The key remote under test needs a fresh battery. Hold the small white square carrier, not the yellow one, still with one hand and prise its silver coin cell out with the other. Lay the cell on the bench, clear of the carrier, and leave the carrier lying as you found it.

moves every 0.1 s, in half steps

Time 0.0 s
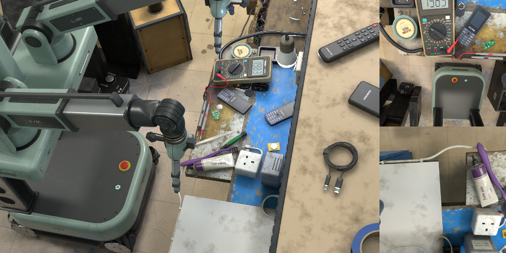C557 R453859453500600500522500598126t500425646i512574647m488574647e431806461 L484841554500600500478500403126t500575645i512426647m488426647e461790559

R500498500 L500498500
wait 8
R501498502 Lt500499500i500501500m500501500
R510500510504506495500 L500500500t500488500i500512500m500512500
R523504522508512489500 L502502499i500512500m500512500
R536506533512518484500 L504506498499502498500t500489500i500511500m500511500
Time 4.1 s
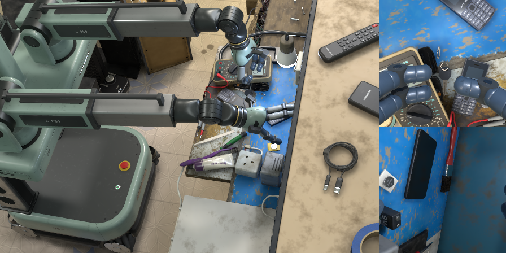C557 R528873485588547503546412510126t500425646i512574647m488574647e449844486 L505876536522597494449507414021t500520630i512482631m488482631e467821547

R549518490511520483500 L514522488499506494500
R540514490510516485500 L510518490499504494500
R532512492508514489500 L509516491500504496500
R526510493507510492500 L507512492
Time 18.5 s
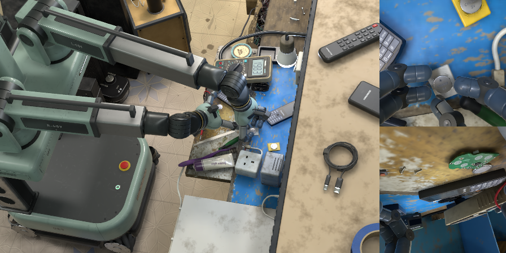C557 R484896519557559558439482578126t500424645i512574647m488574647e425858488 L502902501520598497451507413021t500520630i512482631m488482631e468843516

L500512500
L500510500
Rt500507503
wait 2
Lt500495501i500505500m500505500
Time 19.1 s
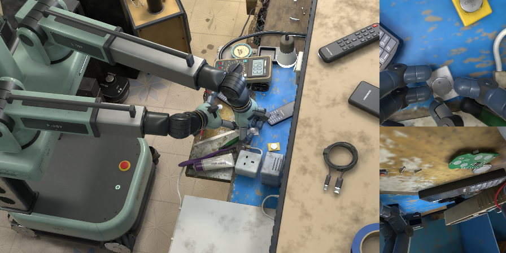C557 R484896519557559558439482578126t500424645i512574647m488574647e425858488 L502903501521598497451507413021t500519629i512482631m488481630e468844516

hold
Lt500495501i500505500
Rt500508503 Lt500501500i500505500m500505500
Li500505500m500505500
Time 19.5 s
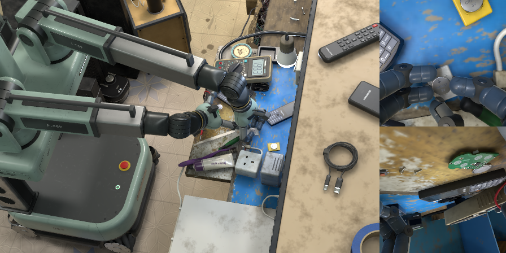C557 R484896519557559558439482578126t500424645i512574647m488574647e425858488 L502903502521598497451507413013t500515630i512487631m488484631e468844516

Li500505500m500505500
Li500505500m500505500
Li500505500m500505500
Li500505500
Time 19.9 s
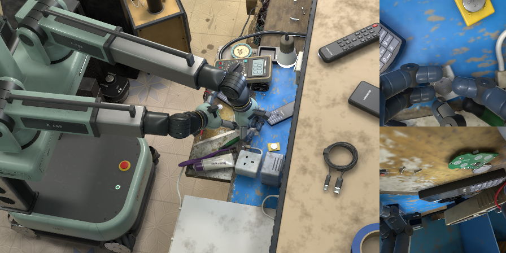C557 R484896519557559558439482578126t500424645i512574647m488574647e425858488 L502903502521598497451507413011t500517629i512493631m488486631e468844516

Lt500499500i500500499m500501500
Rt500509503 Lt500496498i500501498m500502499
Lt500493497i500503498m500505498
Lt500492496i500504497m500507497
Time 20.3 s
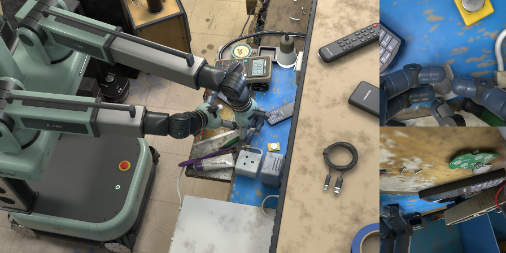C557 R484896519557559558439483578126t500425645i512574647m488574647e425858488 L502903502520598497451507413009t500516629i512495629m488485630e468844516

hold
Lt500492496i500503498m500509497
Li500502500
hold
Rt500507503
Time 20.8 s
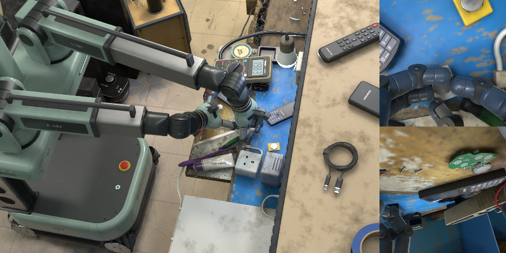C557 R484896519557559558439482578126t500426646i512574647m488574647e425858488 L502903502521598497451507413006t500515629i512500628m488484631e468844516

hold
Rt500506503
hold
Rt500506502 L502500499
L502496499
L502494499
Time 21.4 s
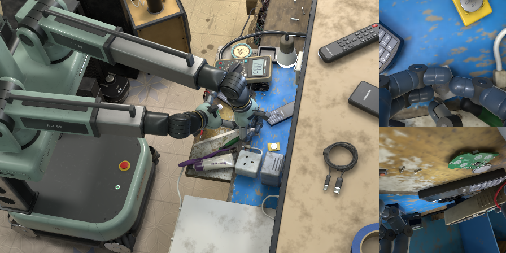C557 R484896519557559558439483578126t500426646i512574647m488574647e425858488 L502902501520598497451507413006t500515629i512500628m488484631e468844515

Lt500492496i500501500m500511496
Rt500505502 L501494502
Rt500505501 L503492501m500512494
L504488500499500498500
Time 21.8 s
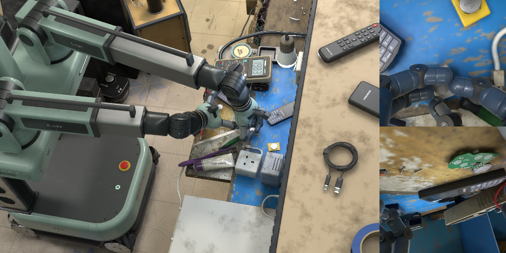C557 R484896519557559558439482578126t500426646i512574647m488574647e425858488 L502901501521598497451507413005t500514630i512500628m488484632e468843515

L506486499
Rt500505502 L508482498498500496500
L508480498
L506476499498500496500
